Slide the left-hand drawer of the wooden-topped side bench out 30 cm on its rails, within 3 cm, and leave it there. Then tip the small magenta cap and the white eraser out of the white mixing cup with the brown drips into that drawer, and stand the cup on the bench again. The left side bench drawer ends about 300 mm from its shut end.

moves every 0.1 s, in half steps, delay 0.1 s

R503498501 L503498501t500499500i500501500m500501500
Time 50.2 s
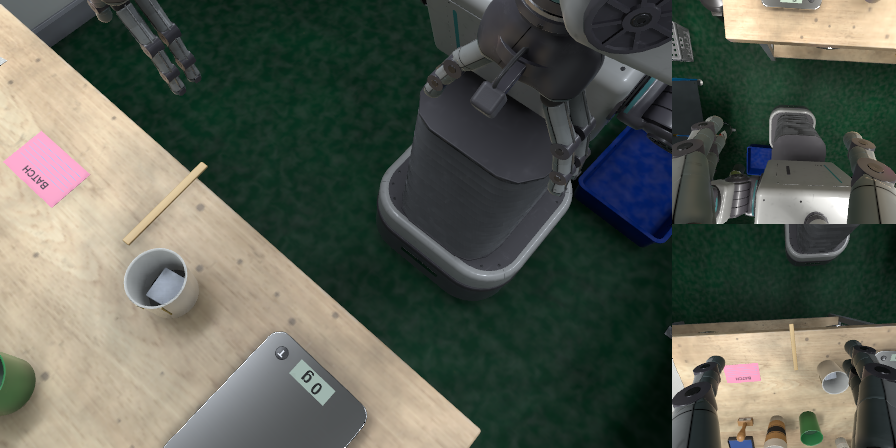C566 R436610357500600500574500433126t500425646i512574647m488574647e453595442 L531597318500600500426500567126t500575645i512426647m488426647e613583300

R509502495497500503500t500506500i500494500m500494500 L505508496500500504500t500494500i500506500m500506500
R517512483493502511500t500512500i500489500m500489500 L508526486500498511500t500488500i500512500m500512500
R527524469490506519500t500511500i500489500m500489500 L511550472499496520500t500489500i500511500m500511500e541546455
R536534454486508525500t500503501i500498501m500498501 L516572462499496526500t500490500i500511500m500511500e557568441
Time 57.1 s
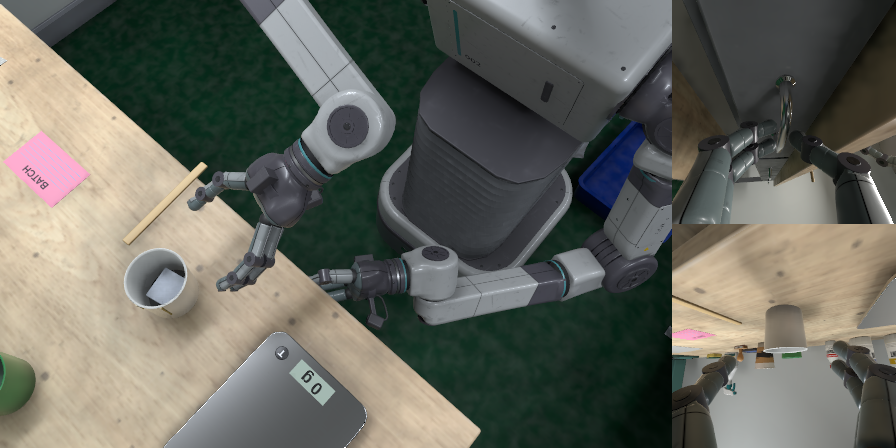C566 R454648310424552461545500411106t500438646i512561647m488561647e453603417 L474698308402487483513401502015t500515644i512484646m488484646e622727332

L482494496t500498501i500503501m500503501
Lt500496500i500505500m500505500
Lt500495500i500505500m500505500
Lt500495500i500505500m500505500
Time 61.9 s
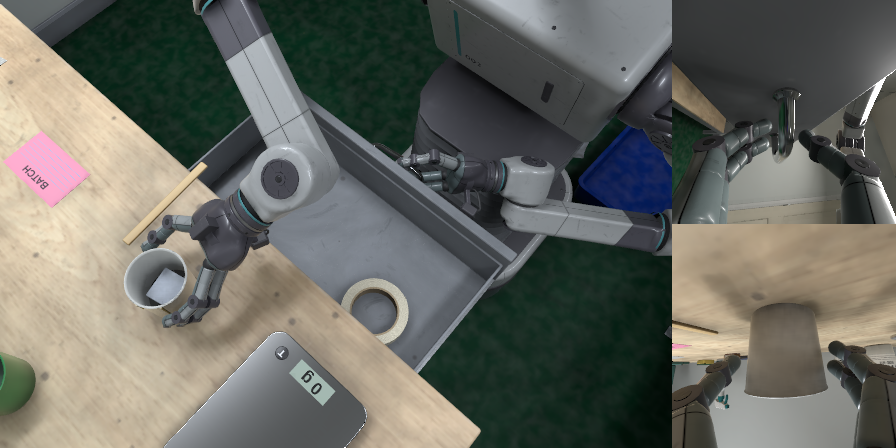C566 R434660300424552461545500411092t500445646i512554647m488554647e450611413 L521697363401487502513401499031t500525645i512478646m488476647e670710338

Rt500504500i500496500m500496500 Li500493502
Rt500496499i500502499m500502499
Rt500500499i500500499m500500499
Rt500504500i500495500m500495500
Rt500511500i500488500m500488500
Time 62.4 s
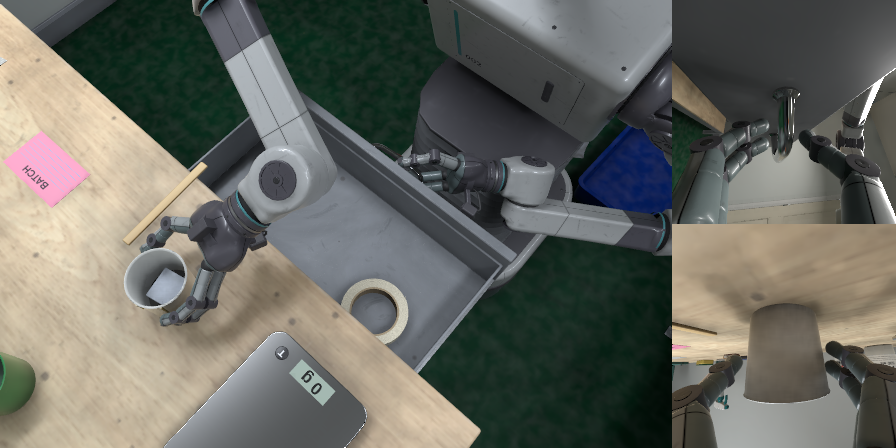C566 R434660300424552461545500411088t500447646i512552647m488552647e450611413 L521697363401487502513401499032t500525645i512476646m488476647e670710338

Rt500512500i500488500m500488500
Ri500488500m500488500
Rt500496500i500499500m500499500
Rt500501500i500497500m500497500
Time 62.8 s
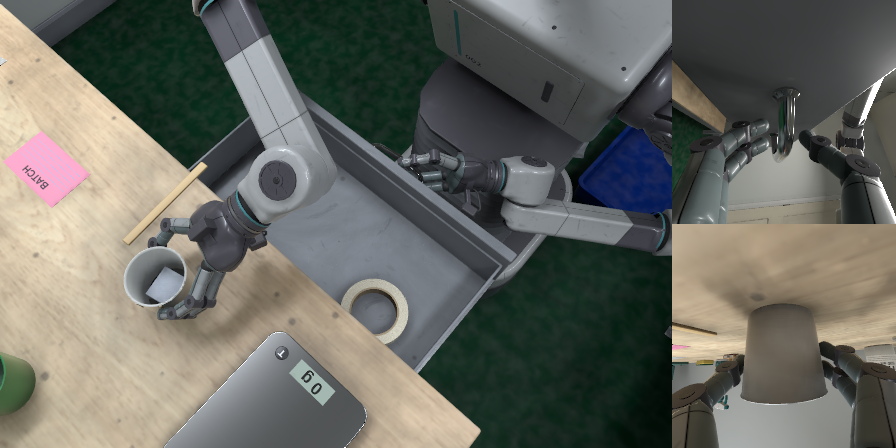C566 R434660300424552461545500411074t500452646i512543647m488543647e450611413 L521697363401487502513401499032t500525645i512476646m488476647e670710338

Rt500508500i500495500m500495500
R501494502t500511500 L502498499
R501480502t500512499i500491499m500491499 L519500499i500496502
R503462501t500512499i500490499m500490499 L540504500
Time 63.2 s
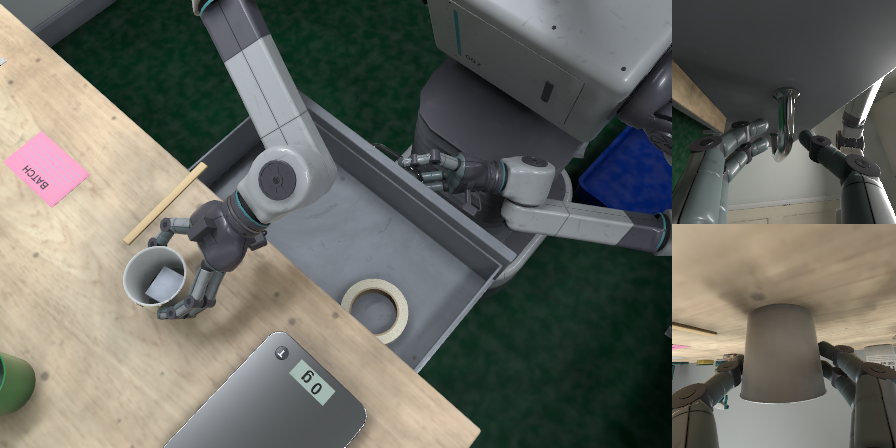C566 R434659300424552461545500411072t500453646i512543647m488543647e450611413 L522697363401487501513401499033t500525645i512473647m488476647e671709336

R503444501 L565506502i500501500
R503434501 L575508500i500504499
R501442502e510476505 L566506501
R501460502e509482501 L548504502
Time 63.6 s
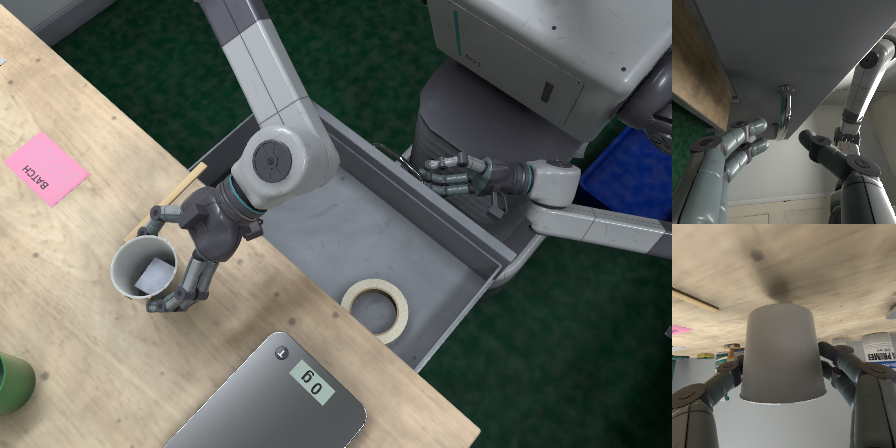C566 R434648300424552461545500411072t500453646i512542647m488542647e451607415 L536699362401487502513401499032t500525645i512475647m488476647e679694324

R501476502 L524502502
hold
R499498503
hold
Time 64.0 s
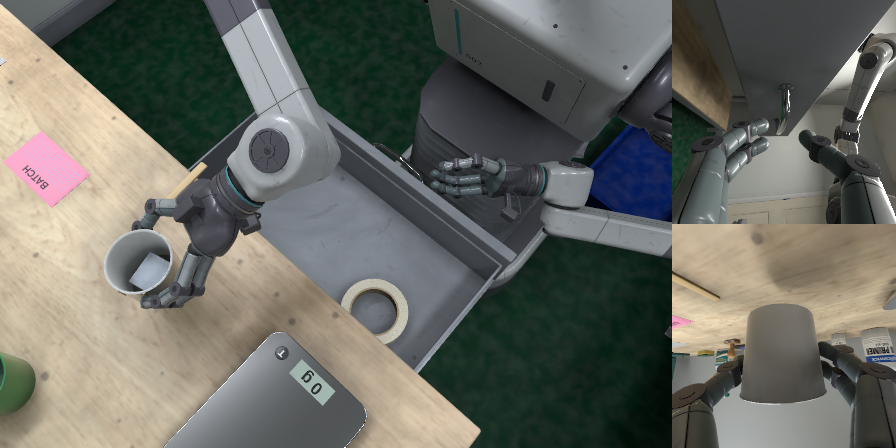C566 R434645300424552461545500411072t500453646i512542647m488542647e452606415 L539700362401487502513401499032t500525645i512475647m488476647e680690322

hold
hold
hold
L499500503
hold
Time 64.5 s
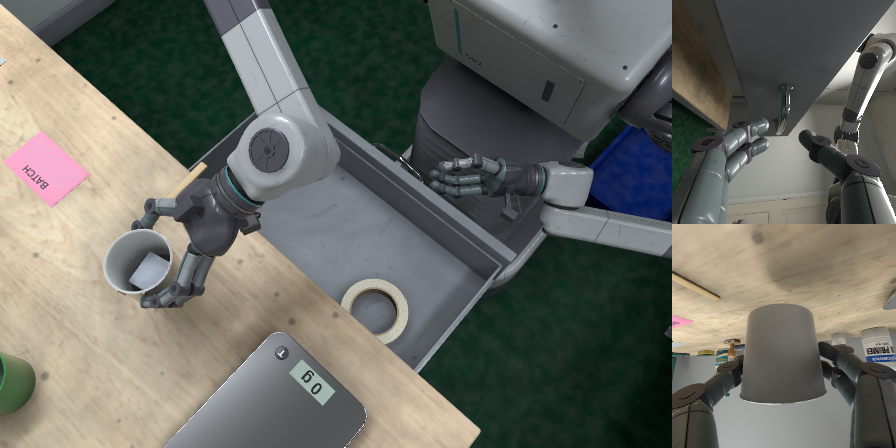C566 R434645300424552461545500411072t500453646i512542647m488542647e452606415 L539700362401487502513401499032t500525645i512475647m488476647e680690322

hold
hold
R510484520506502504500
R516470539513504506500
R526458559522506509500
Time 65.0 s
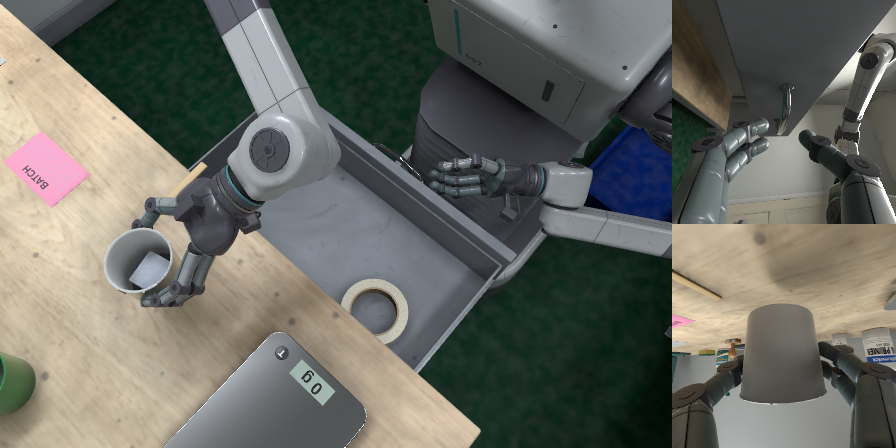C566 R435644302422552464544504410072t500453646i512542647m488542647e452604417 L539700362401487502513401499032t500525645i512475647m488476647e680691322

R532458574530508512500
R536466580535508513500e521464511
R536478579536508512500e523464511
R533494573538504511500e517474506 L501498502
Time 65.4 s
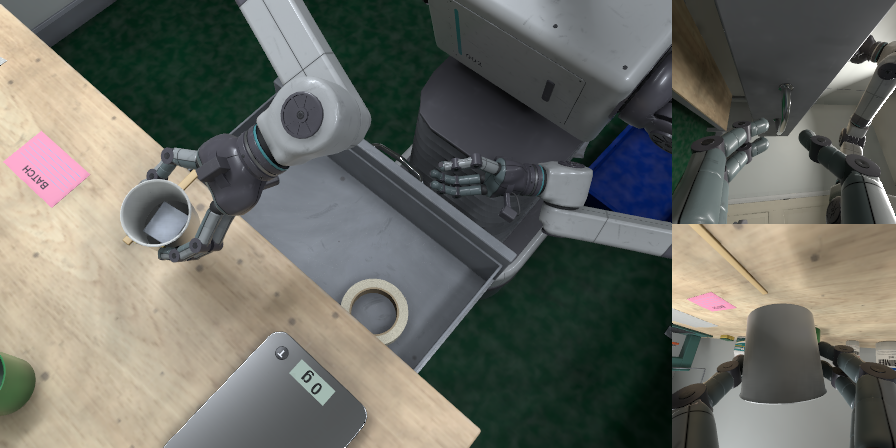C566 R442637318417551478539526412072t500453646i512542647m488542647e456596421 L539700363401487502513401499032t500525645i512475647m488476647e680691322

R531510567540502509500e511482502
R529528562539500507500e508490497
R527542556541496506500e506496493
R525554550540494504500
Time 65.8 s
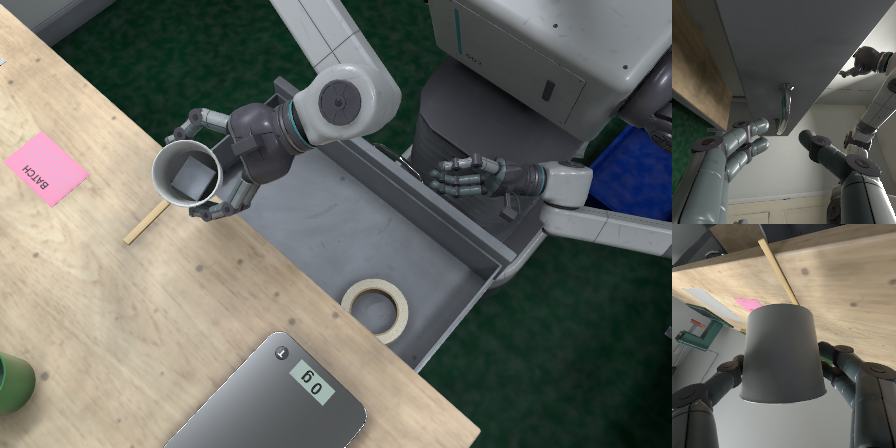C566 R448640332413550493537552423072t500453646i512542647m488542647e458593422 L539700363401487502513401500032t500525645i512475647m488476647e680691322

R524560547537494503500
R524562547539494502500
R523562545539494502500
R523562545539494502500e505506475
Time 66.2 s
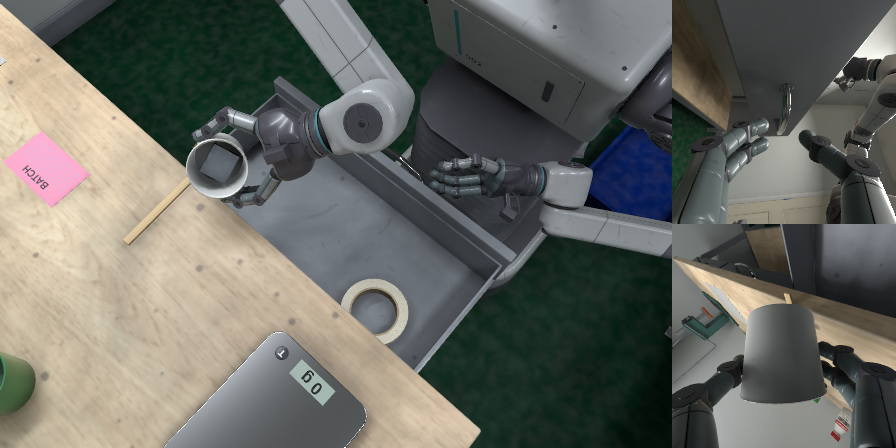C566 R453653341412548502538573443072t500453646i512542647m488542647e458595418 L539700363401487502513401499032t500525645i512475647m488476647e680691322

R522560543539492502500
R521552539537494501500
R521550539538494499500e509510467
R520548535540494498500e524492466
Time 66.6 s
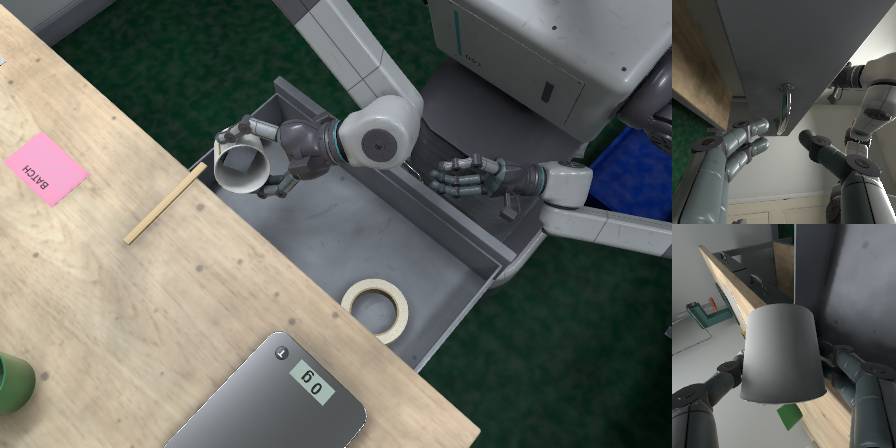C566 R457665349411545510539585465072t500453646i512542647m488542647e459596414 L539700363401487502513401499032t500525645i512475647m488476647e680691322

R518542532538494499500e528486466
R515538529539494496500e521502464
R512534526538496494500e512510468
R512532526538496494500e525500465
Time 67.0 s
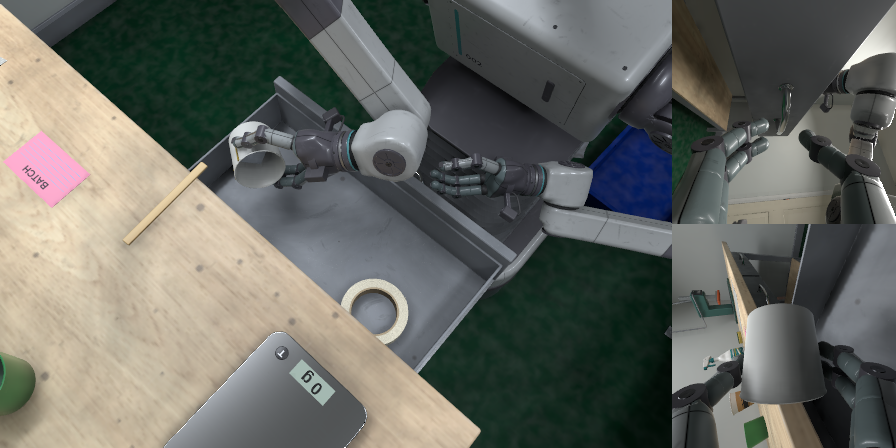C566 R461676356411542519542591497072t500453646i512542647m488542647e464595406 L539700363401487502513401499032t500525645i512475647m488476647e680691322

R510526522538496494500e531492467
R511520517538498492500e521502471
R508516516538498492500e511512472
R506514515540498492500e526500471
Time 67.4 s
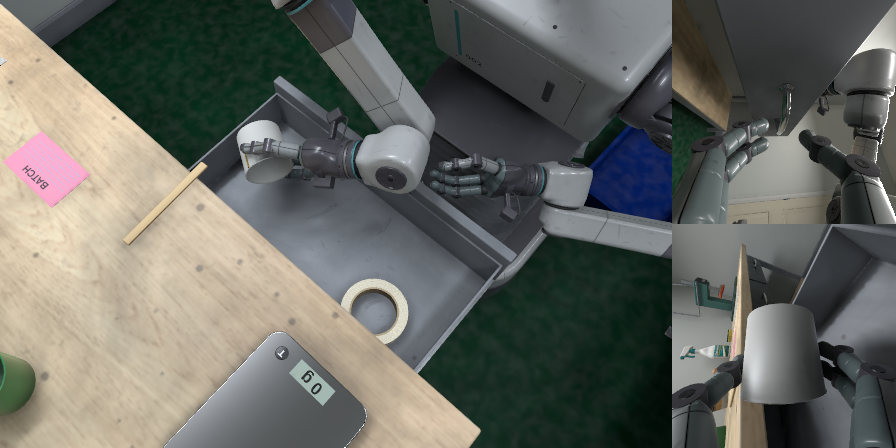C566 R463681361412539529546586523072t500453646i512542647m488542647e469595400 L539700363401486502514401499032t500525645i512475647m488476647e680691322

R504508511537498491500e529494474
R505504507537500491500e517504477
R502500506537500491500e508510480
R501500504536500489500e525502476
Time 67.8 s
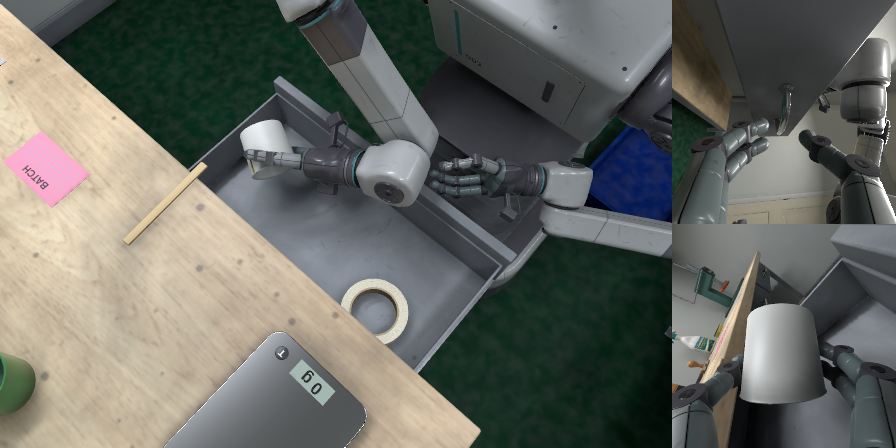C566 R464683362415535538551573546072t500453646i512542647m488542647e473595395 L539700363401486502513401499032t500525645i512475647m488476647e680691322

R501500504536500489500e531496476
R503498501534500489500
R501498502533500490500
R500498504527500492500e508512482
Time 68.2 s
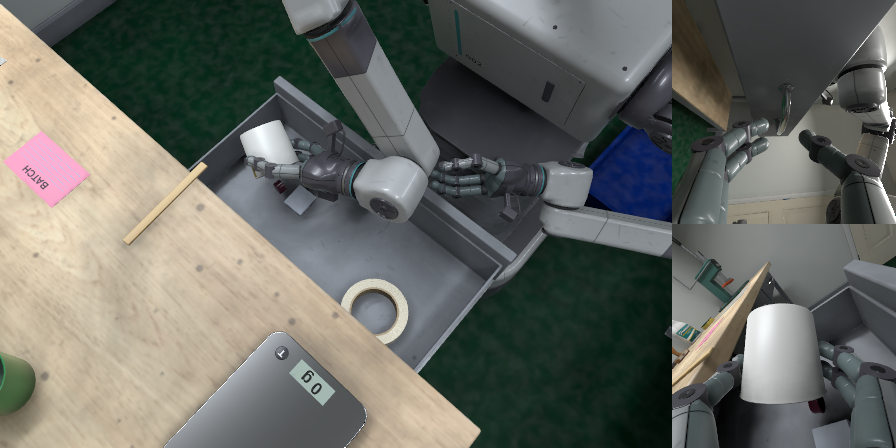C566 R465684363417530547556554563072t500453646i512542647m488542647e477595391 L539700363401486502514401499032t500525645i512475647m488476647e680691322

R500498504518500496500e518502485
R501496504508500499500
R501498502
hold
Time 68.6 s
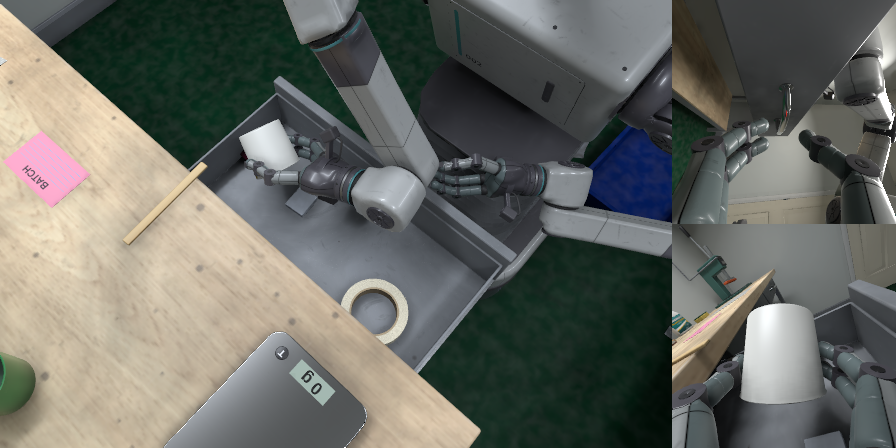C566 R465684363418527551557544569072t500453646i512542647m488542647e480595389 L539700363401487502513401499032t500525645i512475647m488476647e680691322

hold
hold
hold
hold
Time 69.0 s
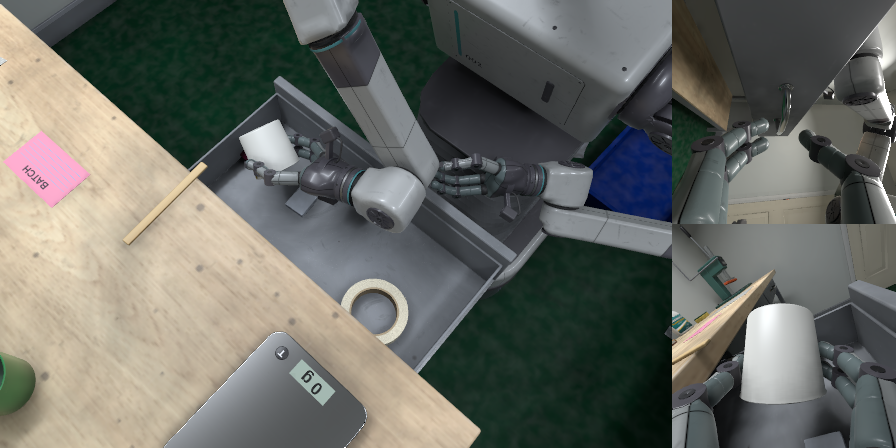C566 R465684363418527550557545569072t500453646i512542647m488542647e480595389 L539700363401487502513401499032t500525645i512475647m488476647e680691322

hold
hold
hold
hold
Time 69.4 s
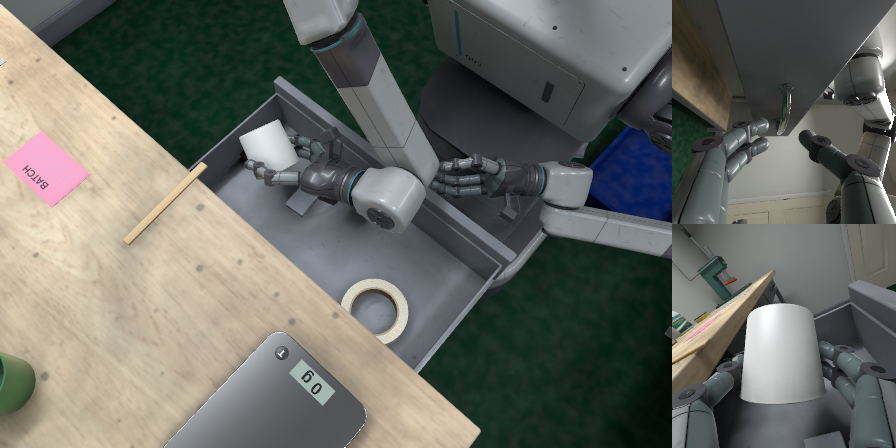C566 R465684363418527550557545569072t500453646i512542647m488542647e480595389 L539700363401487502513401499032t500525645i512475647m488476647e680691322

hold
hold
hold
R497486497492502503500
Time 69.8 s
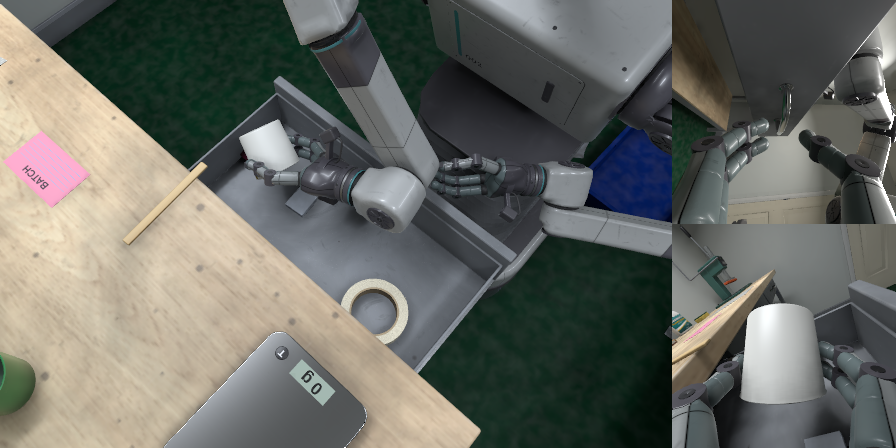C566 R465684363418527550557545569072t500453646i512542647m488542647e480595389 L539700363401487502513401499032t500525645i512475647m488476647e680691322

R495474491485502506500
R491460486476504509500
R487450483470506511500
R486444480466508513500
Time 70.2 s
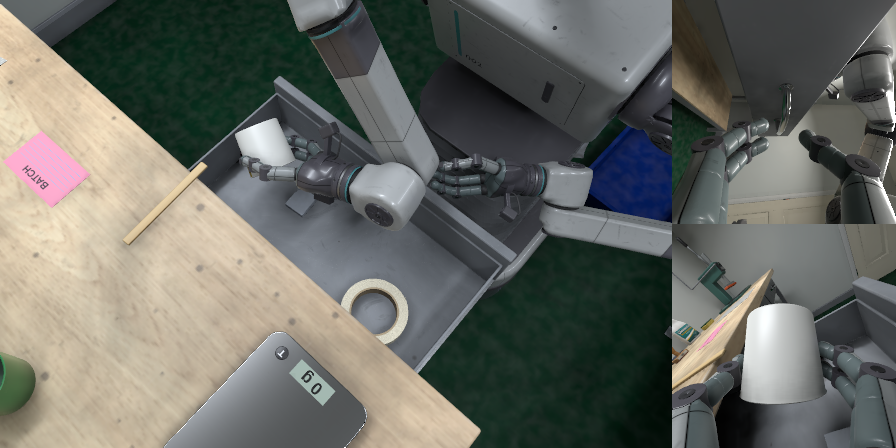C566 R463677360418530548556558559072t500453646i512542647m488542647e480591393 L539700363401487502513401499032t500525645i512475647m488476647e680691322

R485444478464508513500e511470524
R485444476462508514500
R486446473464508513500
R484452474464506511500
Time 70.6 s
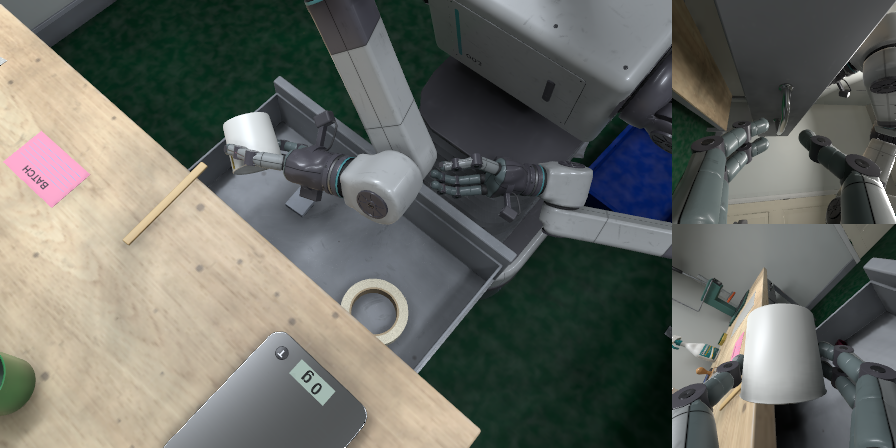C566 R460665354418534545552577537072t500453646i512542647m488542647e482584399 L539700363401487502513401499032t500525645i512475647m488476647e680691322

R484456474463506509500
R483456472462506508500
R483460472462506508500
R483462472462506508500e503490514
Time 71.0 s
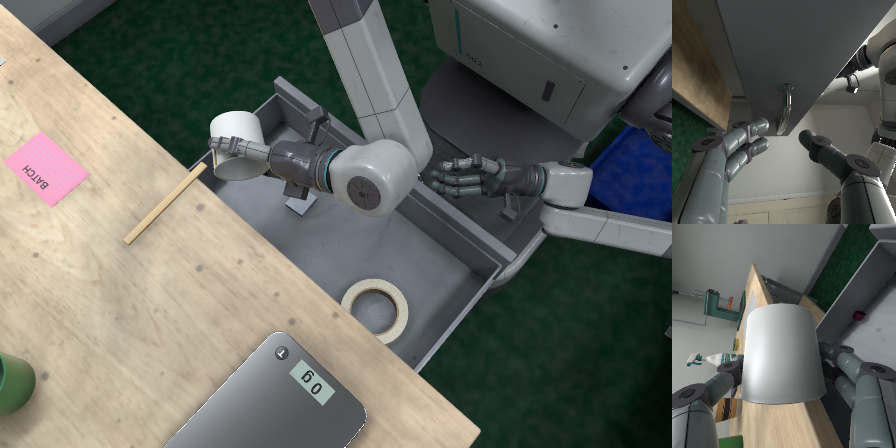C566 R456657347417541538548587513072t500453646i512542647m488542647e481581404 L539700363401487502513401499032t500525645i512475647m488476647e680691322

R484464470462506506500e487500516
R484468470461506504500e467514514
R482470468461506504500
R480474469461506504500e476512509
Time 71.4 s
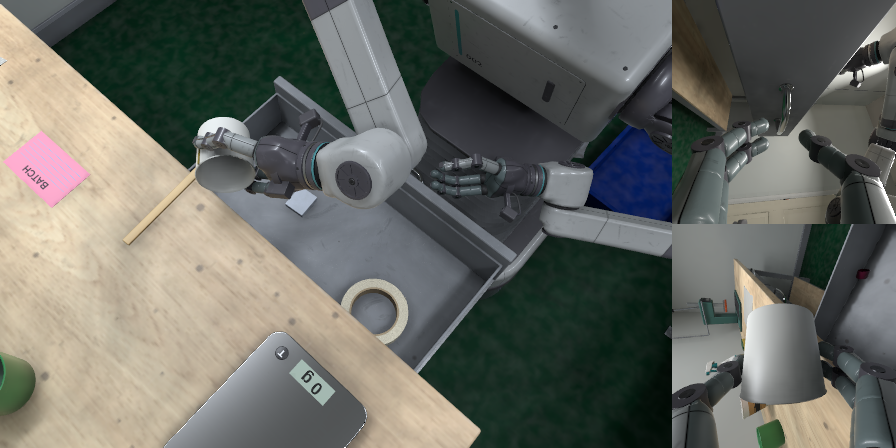C566 R452651340417548530545588485072t500453646i512542647m488542647e478582408 L539700363401487502513401499032t500525645i512475647m488476647e680691322

R484476468460504502500e463522509
R481482466461504499500e465522509
R481484466461504499500e475516507
R483486466461502499500e466526506
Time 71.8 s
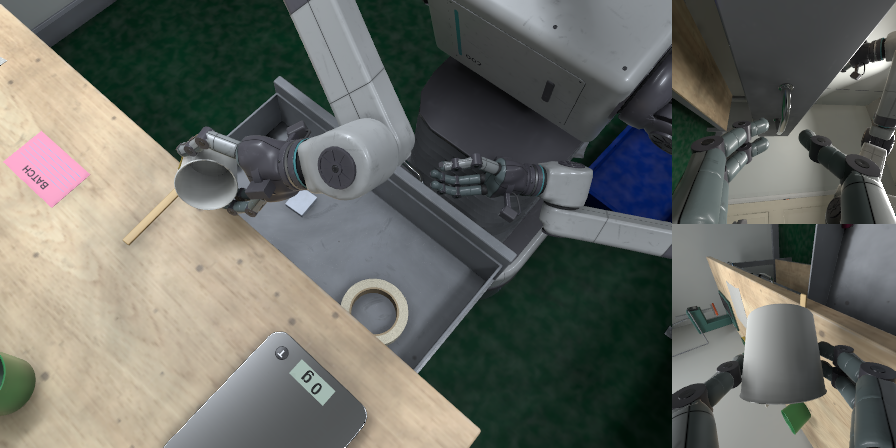C566 R448647332418554518544580459072t500453646i512542647m488542647e471585410 L539700363401487502513401499032t500525645i512475647m488476647e680691322

R483488466461502498500e462530506
R479494465461502498500
R480494465461500498500
R484498463461500498500e467534504
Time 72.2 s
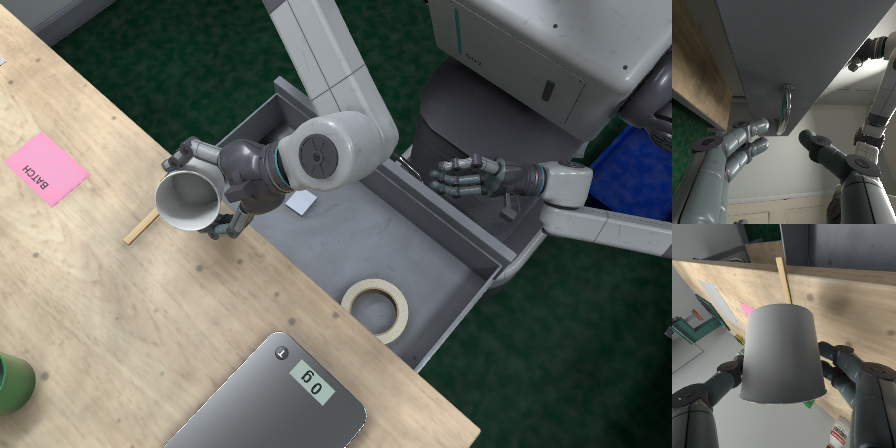C566 R444646323419559503544564437072t500453646i512542647m488542647e465590412 L539700363401487502513401499032t500525645i512475647m488476647e680690322

R482498464462500495500e461542504
R478500463462500495500
R480496465460500496500
R485498465460500496500
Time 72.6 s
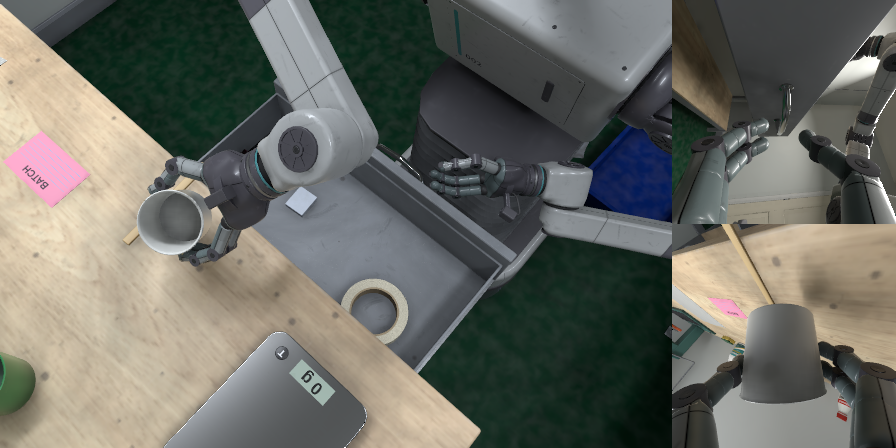C566 R440646314421560486546541421072t500453646i512542647m488542647e458596414 L539700363401487502513401499032t500525645i512475647m488476647e680691322

R482498464463500497500
R480500463463500497500
R480502463460500496500
R483512466462500495500e485524499
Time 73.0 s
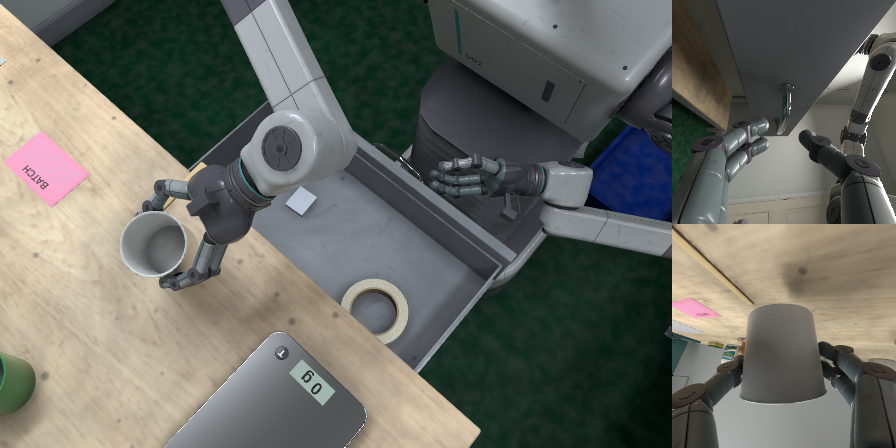C566 R436647305423556470546516413072t500453646i512542647m488542647e455601415 L539700363401487502513401499032t500525645i512475647m488476647e680691322

R484524470464500496500
R490544480478500498500
R495556493
R501548502498500501500
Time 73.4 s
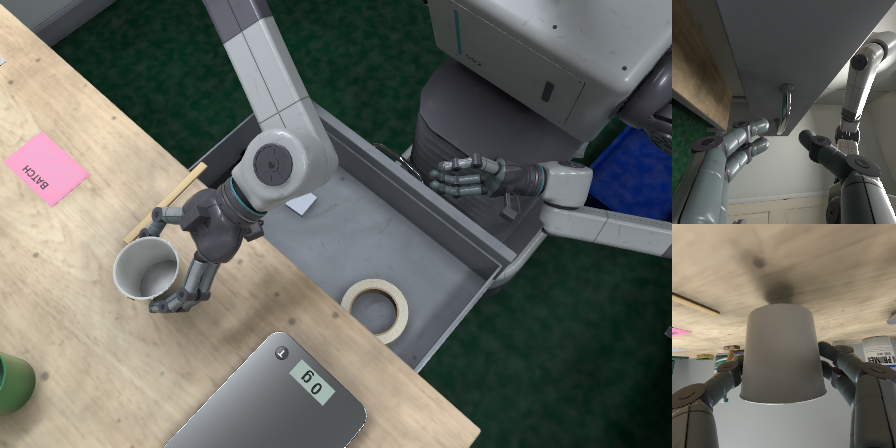C566 R434656300424552461546500411072t500453646i512542647m488542647e452607414 L539700363401487502513401499032t500525645i512475647m488476647e680691322

R501532504t500509500i500493500m500493500
R501514504t500503500i500498500m500498500
R501504502t500499500i500501500m500501500
R501498502t500499500i500501500m500501500
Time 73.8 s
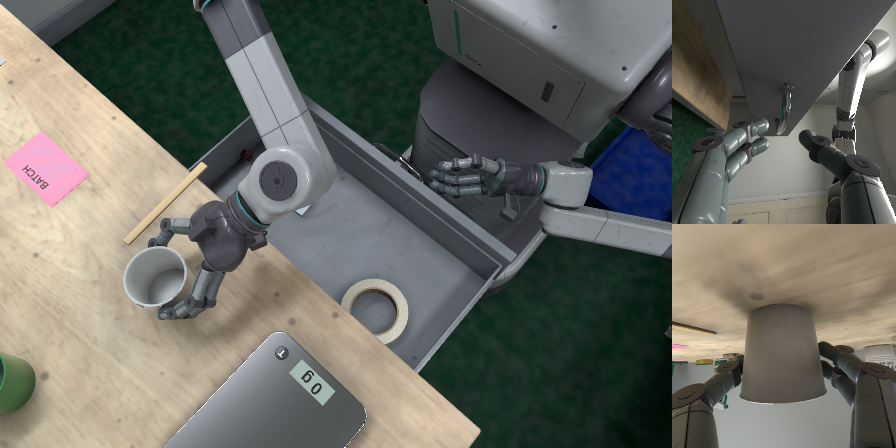C566 R434660300424552461546500411074t500452646i512543647m488543647e451609413 L539700363401487502513401499032t500525645i512475647m488476647e680691322

Rt500498500i500502500m500502500
Rt500498500i500502500m500502500
Rt500494500i500507500m500507500
Rt500490500i500512500m500512500
Rt500489500i500514500m500514500
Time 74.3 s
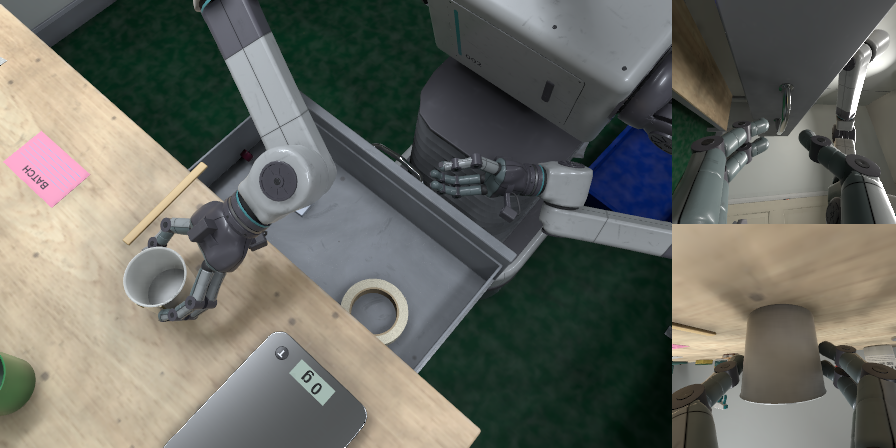C566 R434660300424552461546500411080t500449646i512546647m488546647e451609413 L539700363401487502513401499032t500525645i512475647m488476647e680691322

Rt500493500
hold
hold
hold
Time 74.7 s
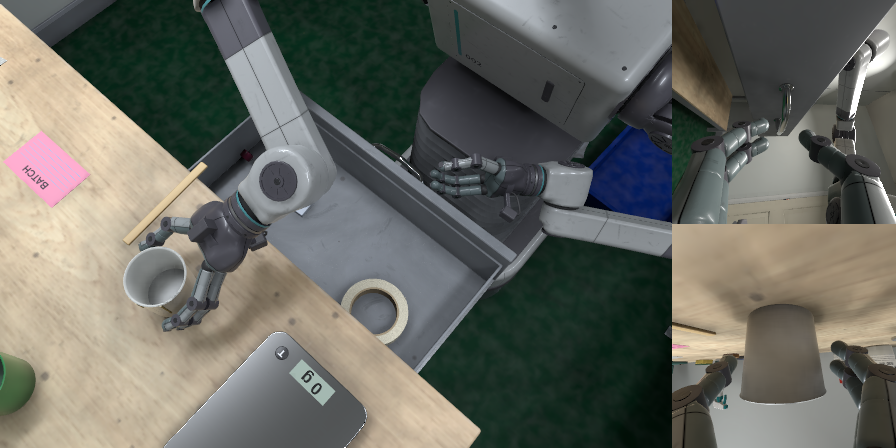C566 R434660300424552461546500411103t500439646i512560647m488560647e451609413 L539700363401487502513401499032t500525645i512475647m488476647e680691322

R514488510e506488500
R530476519
R548462527
R559458532
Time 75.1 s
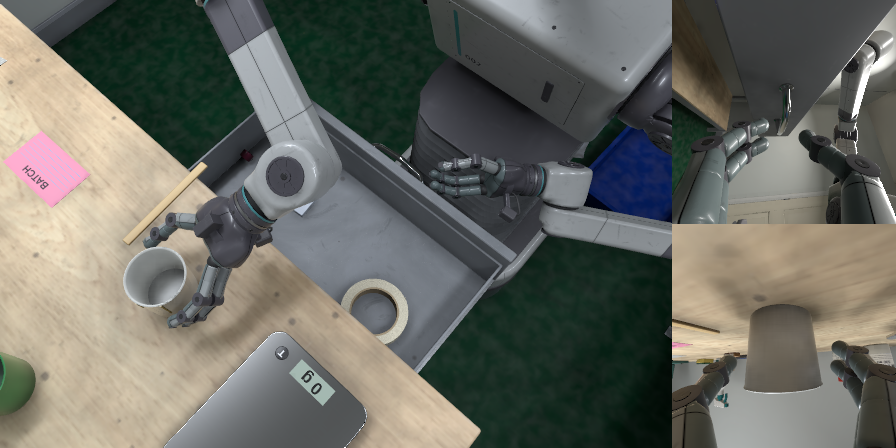C566 R438657302424552461546500411104t500439646i512560647m488560647e452606415 L539700363401487502513401499032t500525645i512475647m488476647e680691322

R562456535
R559458533e514474508
R548466527
R535474519
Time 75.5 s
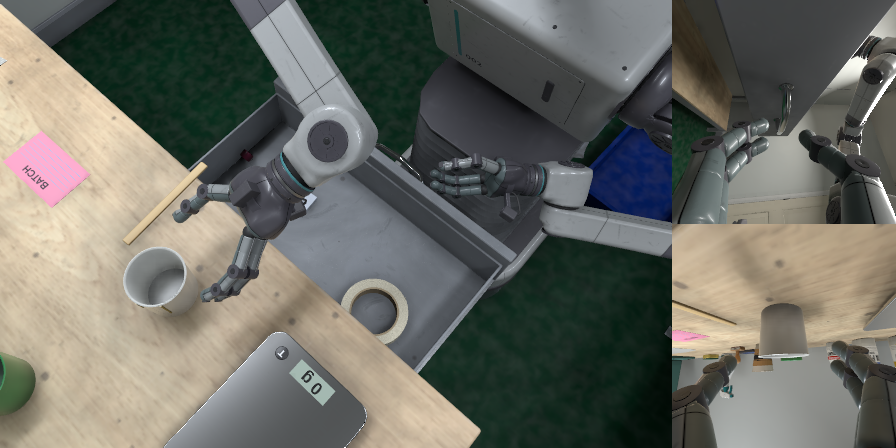C566 R451649309424551461546500411104t500439646i512560647m488560647e454600417 L539700363401487502513401499032t500525645i512475647m488476647e680691322

R516486509
R504494505
hold
hold
